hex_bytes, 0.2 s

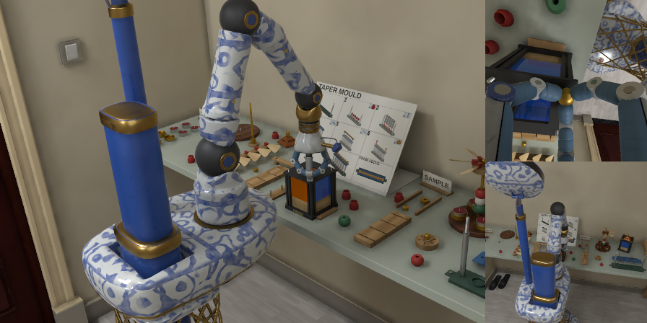R 136 755 1489, -1 100 0, -94 -1 -35, 13, tips 0 -14 132, 13 7 132, -13 7 132. Base. Camera 891, -3 42 91, 100 8 0

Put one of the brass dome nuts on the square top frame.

7FE800813800800800FFF800800800800800800800800800800800800
